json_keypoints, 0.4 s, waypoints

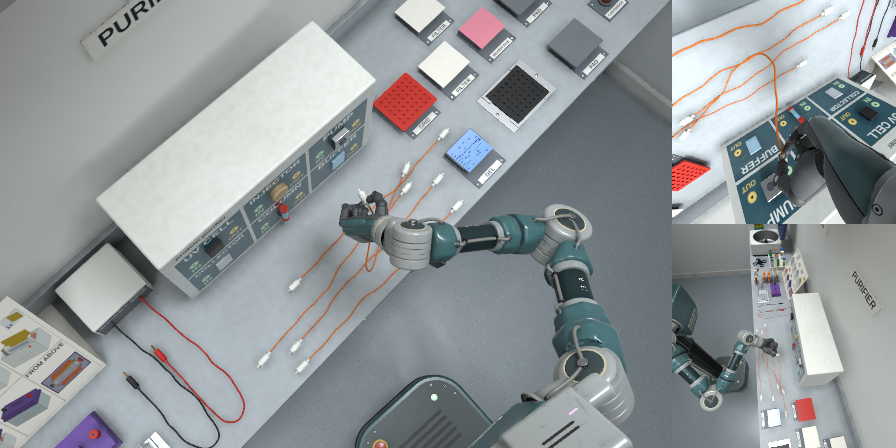R 566 -162 217, 73 -54 -41, 17 73 -66, 2, tips 18 35 107, 18 58 109, 6 45 63, -10 43 56, -22 41 51. Base. Camera 292 161 1483, 20 -19 -96, -65 -76 1
{"arm": {"points": [477.8, -96.8, 266.4, 563.8, -170.0, 224.5, 567.6, -154.2, 210.1], "thumb": [18.2, 34.5, 107.0], "index": [18.2, 58.0, 108.6], "middle": [6.4, 44.6, 62.7], "ring": [-10.2, 42.9, 56.2], "little": [-21.7, 41.5, 51.2]}, "base": [0.0, 0.0, 0.000]}

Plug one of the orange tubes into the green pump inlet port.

{"arm": {"points": [559.2, -106.6, 253.6, 655.0, -167.7, 213.6, 654.3, -155.2, 198.0], "thumb": [21.2, 60.3, 87.9], "index": [24.1, 34.6, 90.4], "middle": [6.3, 44.6, 62.6], "ring": [-10.3, 43.0, 56.0], "little": [-21.1, 40.6, 51.9]}, "base": [0.2, 0.0, 0.000]}
